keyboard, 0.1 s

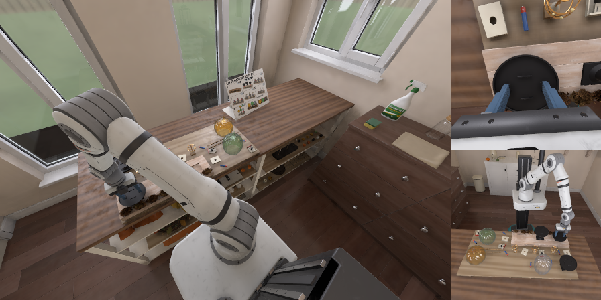R -459 700 328, 0 100 1, 85 0 53, 61. Base. Head -40 49. Camera 791, 0 76 66, 100 0 0

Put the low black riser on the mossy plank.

> z15
